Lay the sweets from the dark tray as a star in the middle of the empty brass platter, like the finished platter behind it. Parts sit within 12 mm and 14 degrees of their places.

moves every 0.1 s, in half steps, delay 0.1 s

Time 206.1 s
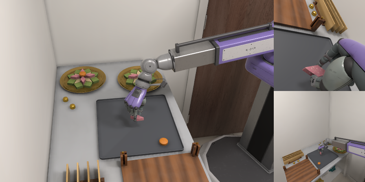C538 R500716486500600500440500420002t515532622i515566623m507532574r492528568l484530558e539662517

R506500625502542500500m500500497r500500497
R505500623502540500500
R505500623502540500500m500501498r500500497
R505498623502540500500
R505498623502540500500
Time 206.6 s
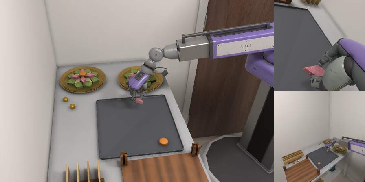C538 R501716517500600499416500446002t515532622i515566623m507532570r492528565l483531556e547662538

R505498623502542500500
R505500623502542500500
R504500625502542500500
R505500623502540500500
R503498623502540500500
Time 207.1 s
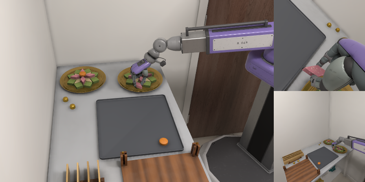C538 R502716544500600499403500475003t515532622i515566623m507533570r492528564l483531556e552662552

R502500625502542500500
R503502623502542500500
R504508613502538500500
R503512597502532498500
R501512574502524498500
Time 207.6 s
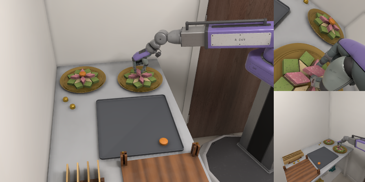C538 R503717577500600499401500512003t515532622i515566623m507533570r492528564l483531556e554663572

R501510554502518500500
R502506526502510500500
hold
hold
hold
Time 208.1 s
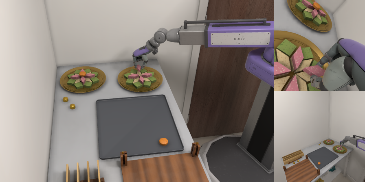C538 R503719586500600500403500522003t515532622i515566623m507533570r492528564l483531556e554664576

hold
hold
R500500498
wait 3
R502504498500498500500
R504510498
R504520498500498500500
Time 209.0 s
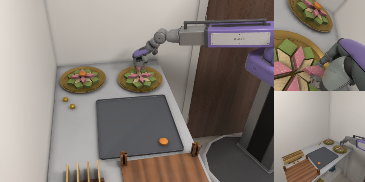C538 R503721586500600500402500521003t515532622i515566623m507533570r492528564l483531556e554666575

R504526498
R502524500
R500518500
R500510500
hold
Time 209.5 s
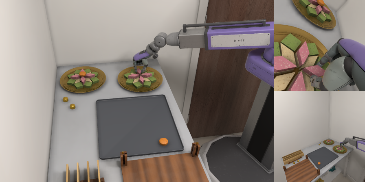C538 R503726586500600500402500521003t515532622i515566623m507533570r492528564l483531556e554670575

hold
hold
Rt500504499i501496500r500500499
Rt500501500i500499500r499500500l501500500
Rt500499500i500501500r499500500l500500499
Rt500499500r500500499l500500501
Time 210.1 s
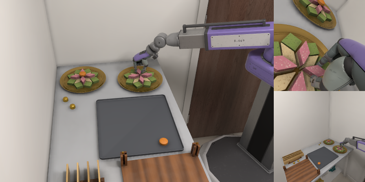C538 R503726586500600500402500521004t515531622i515568623m507533570r492528565l483531556e554670575

Rt500499500i500501500r501500500l500500501
R500496500t500499500i500501500l500500501
R502486500t500495500i500505500m500500501l500500501
R502474496t501489500i500510500m500502505r499501505l500499505
R506464482500498500500t500488500i500511500m500501510l500500509
R508460463i500507500m500500509r499503507l500500506
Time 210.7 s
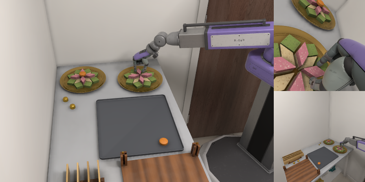C538 R504723585500600500402500521016t515523622i515575623m507534573r492529568l483531559e555666574

R514468437500498500500i500502500m499502509r499502507l499501508
R520478413500496500500i500499500r500502506
R524490398500494500500m499503504l500501506
R524494392m500501503r500500502l500501502
R524498390498496500500l500501502
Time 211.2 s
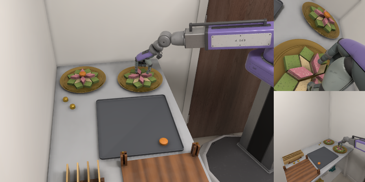C538 R508717566500600501402500518026t515516622i515578623m506536584r492531577l482532569e560662557

R527498388498494500500m500500502
R527500388500494500500
R525500388500494500500
R524498390498494500500
R524498390498494500500
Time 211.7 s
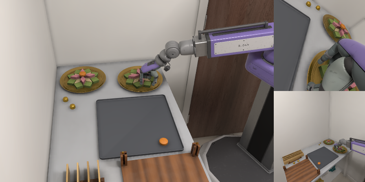C538 R514717538500600501401500514026t515516622i515578623m506536586r491531578l482532570e567662536

R525498388
R525500388498496500500
R524498390498494500500
R526498390498494500500
R524498390500494500500
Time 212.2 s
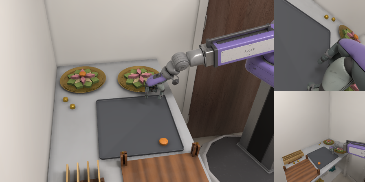C538 R520717511500600500400500510026t515516622i515578623m506536586r491531578l482532570e573662515

R525500388500494500500
R524500390498494500500
R524500390498494500500
R524502392
R524506392498496500500
